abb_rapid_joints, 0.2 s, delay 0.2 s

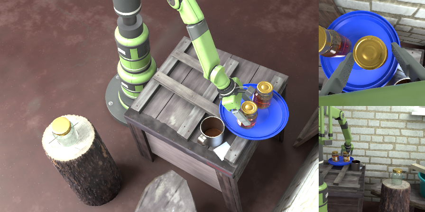R joints -31 93 50 77 23 58, 504 397 652, 28 56 -78, 94 -34 9, 86. Camera 1054 43 1756, -49 3 -87, 11 99 -3
MoveAbsJ [-31.2,93.1,50.0,76.6,22.7,57.6], vmax, fine, tool0;
g_MoveTo 86.4;

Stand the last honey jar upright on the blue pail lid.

MoveAbsJ [-29.5,76.1,74.2,94.4,24.0,36.4], vmax, fine, tool0;
